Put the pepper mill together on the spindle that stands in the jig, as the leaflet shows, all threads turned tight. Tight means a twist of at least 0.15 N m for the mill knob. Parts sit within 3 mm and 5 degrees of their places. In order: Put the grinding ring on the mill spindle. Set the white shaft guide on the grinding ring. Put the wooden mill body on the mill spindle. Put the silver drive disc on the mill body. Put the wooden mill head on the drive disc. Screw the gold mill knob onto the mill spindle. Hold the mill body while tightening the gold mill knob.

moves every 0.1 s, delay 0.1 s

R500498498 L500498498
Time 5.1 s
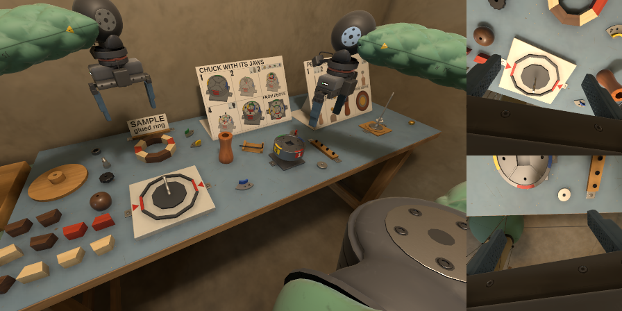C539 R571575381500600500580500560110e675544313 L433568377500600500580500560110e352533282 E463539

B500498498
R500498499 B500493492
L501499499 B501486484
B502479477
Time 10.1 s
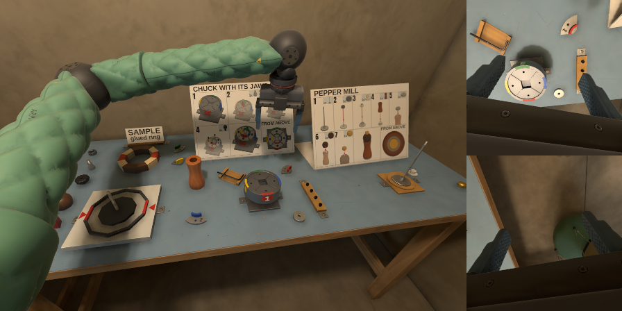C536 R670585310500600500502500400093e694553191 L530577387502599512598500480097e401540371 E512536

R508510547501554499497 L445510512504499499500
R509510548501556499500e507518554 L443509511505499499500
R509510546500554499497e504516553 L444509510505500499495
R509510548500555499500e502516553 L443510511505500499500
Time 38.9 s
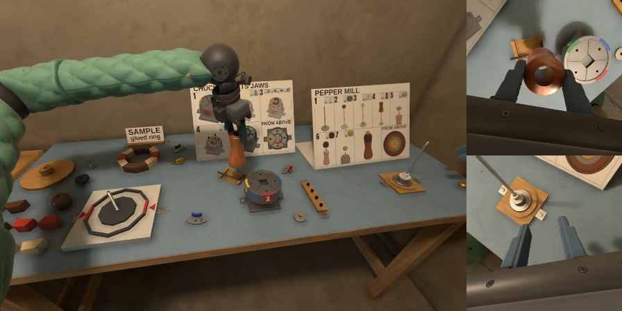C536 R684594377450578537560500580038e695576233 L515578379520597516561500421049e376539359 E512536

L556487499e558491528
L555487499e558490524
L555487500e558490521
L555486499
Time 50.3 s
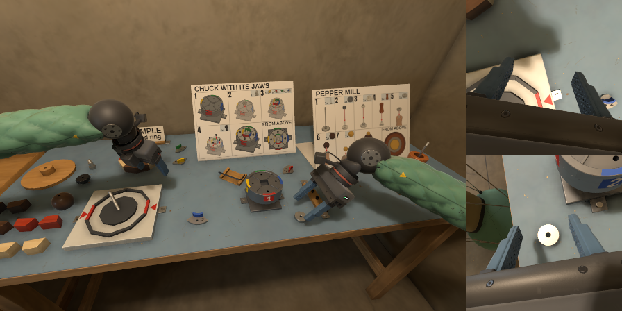C536 R551616342439579491486500599064e680602270 L435603369511595531595500468079e318554292 E512536

L435503488500494500500
L436503487500495500503
L437502487501495501500e487516433
L436502487501494501500e492516437
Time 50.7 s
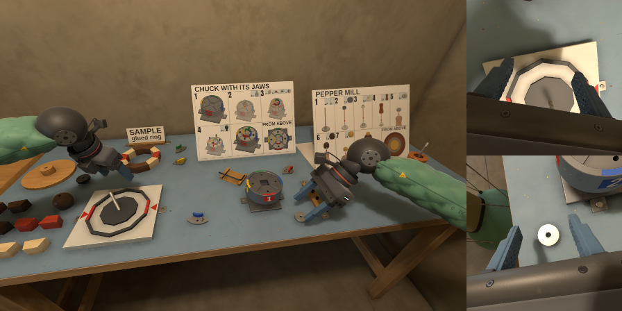C536 R551616343439579491486500599064e680603270 L405606364508594532597500476082e311561262 E512536

L437503488501494500500e497514442
L435504488500494500500e499513443
L437504488501494500500
L441506488501494501500
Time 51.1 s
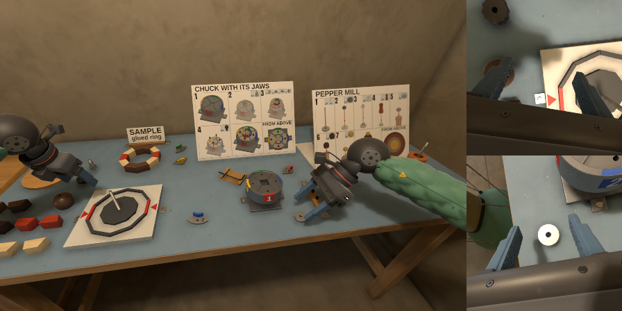C536 R552616343439579491486500599064e680603270 L382607360506594533599499484082e310567236 E512536

L456510490500496501500
L474509494500498501500e502504485
L489506498
hold
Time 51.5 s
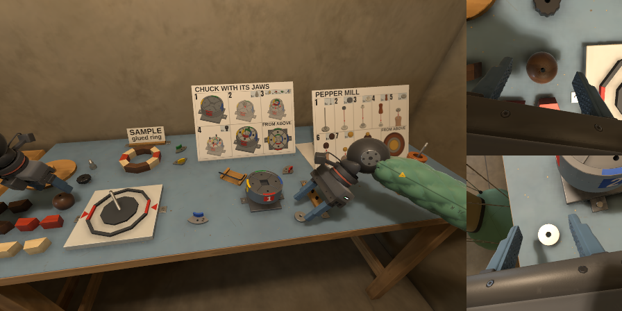C536 R552616343439579491486500599064e680603271 L369611358504594534599500487082e311568226 E512536

hold
L501498498
hold
hold
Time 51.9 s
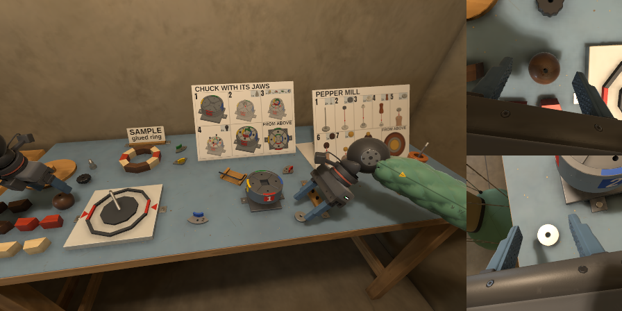C536 R552616343439579491486500599064e680603271 L369611357504594534599500488082e311568226 E512536

R501499499 L502498499
L503498499
hold
hold
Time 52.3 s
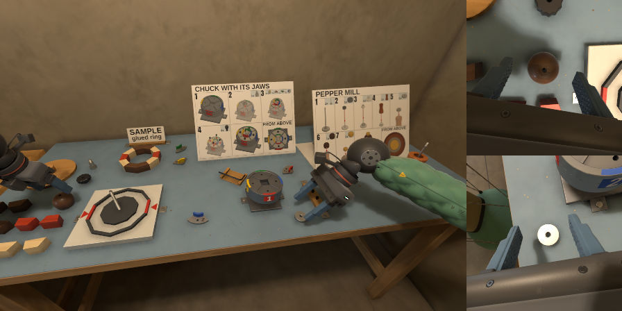C536 R552616343439579491486500599064e680603270 L369611357504594534599500488082e311568226 E512536

R501501499500500500496
R502509499
R502517499500500500497
R502519498
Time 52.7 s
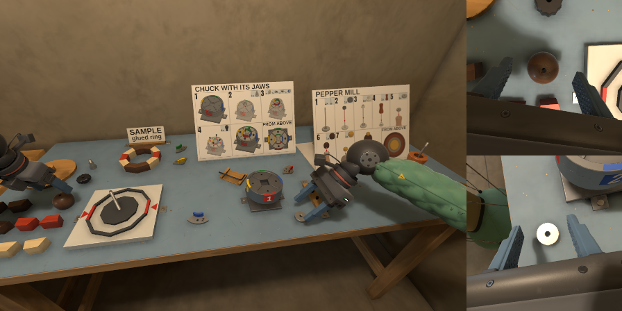C536 R552621343439579491486501599057e680604269 L369611357504594534599500488082e311568226 E512536

R501515499
R501510499
R501505499
R501501499
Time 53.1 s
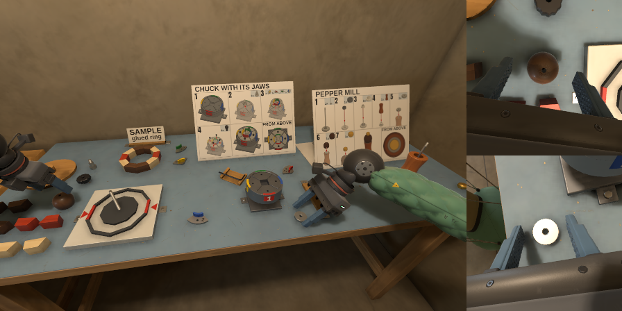C536 R552625343439579491486501599057e680606268 L369611357504594534599500488082e311568226 E512536

hold
R501499499501500500460
R501499499501500500460
R501498499500500500460
R500498499
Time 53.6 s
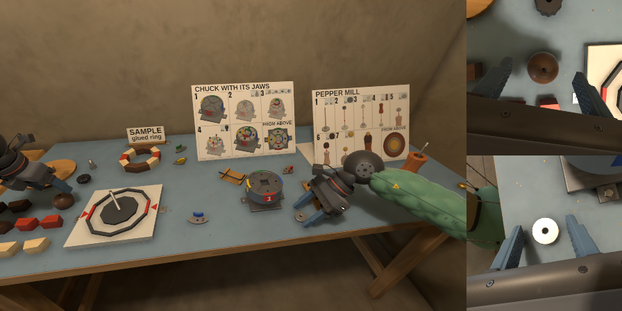C536 R552625343439579491486500599057e680606268 L369611357504594534599500488082e311568226 E512536

hold
R501499499500500500460
R501499499500500500465
hold
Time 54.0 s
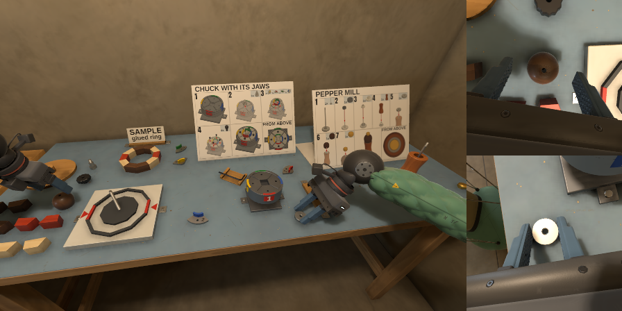C536 R552625343439579491486500599034e680606268 L369611357504594534599500488082e311568226 E512536

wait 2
R502485500500502501500
R505470502500505501500
R516459506500507500500
R528457509500509500500
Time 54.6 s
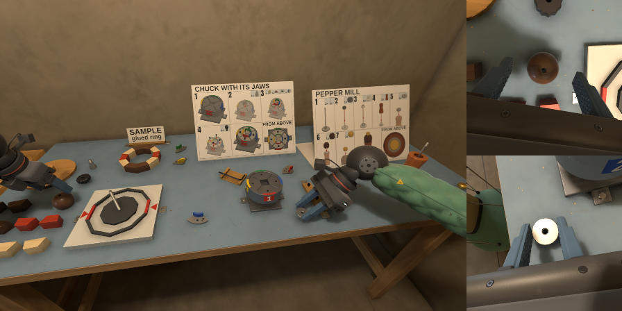C536 R554618344438579494491500600034e682602268 L369611357504594534599500488082e311568226 E512536

R540459514500511500500
R545467516500512500500
R549471518500513500500
R549474518501512500500 L501499499
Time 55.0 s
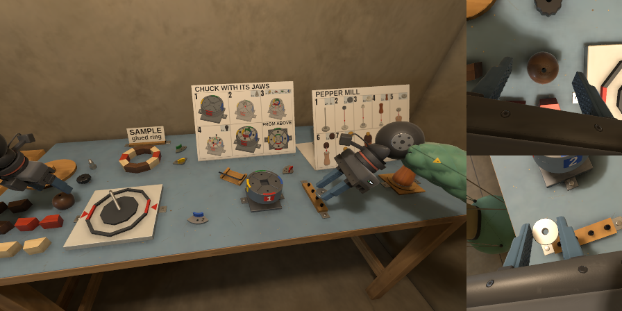C536 R572601351439579505509501600034e688592259 L369611357504594534599500488082e311568226 E512536

R551476518501511500500
R550477518500510500500
R552477519500511500500
R552478519500511500500
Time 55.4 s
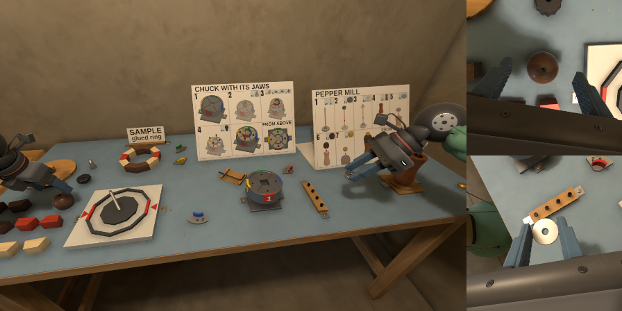C536 R593592359440579515524500597034e692585250 L369611357504594534599500488082e311568226 E512536

R553479518500511500500
R552479517500510500500
R552480518501511500500
R554482519501512500500
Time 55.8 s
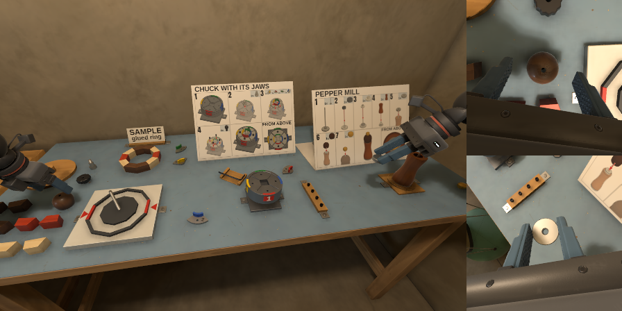C536 R612584366442579522537501593034e694579244 L369611357504594534599500488082e311568226 E512536

R553484518500511500500
R553486518500510499500
R554490519500510499500
R554493519500510500500
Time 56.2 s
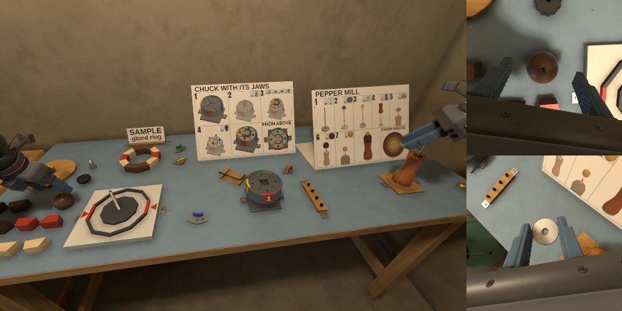C536 R634578374447579531551500586034e695577243 L369611357504594534599500488082e311568226 E512536

R546497516500508500500
R537499512501506499500
R519500506501504499500
R506500501
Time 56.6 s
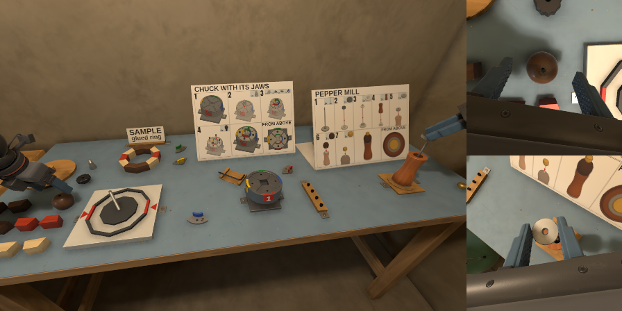C536 R652578381450579537560500580034e695576242 L369611357504594534599501488082e310568226 E512536

hold
hold
hold
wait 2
R499498499
